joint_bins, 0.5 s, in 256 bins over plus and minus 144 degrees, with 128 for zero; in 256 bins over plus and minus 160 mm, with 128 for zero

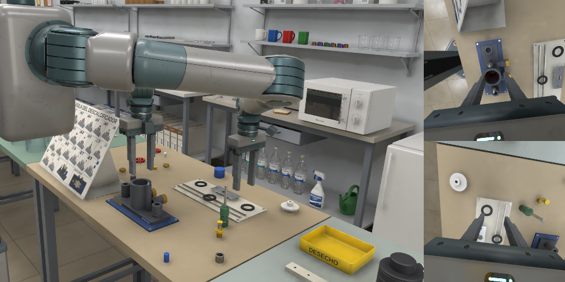R joints 86 39 -108 97 -96 70 -32, 617 -238 102, 0 0 -100, -100 0 0, 58. L joints 89 9 -109 127 -103 76 30, 371 -24 143, 0 0 -100, 100 0 0, 54. Torso joints 859. Base. Camera -276 -1027 590, 66 70 -28, 74 -67 5

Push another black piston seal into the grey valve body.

127 124 129 129 127 129 158 115 133 141 128 126 133 127 112 124 127 128 128 128
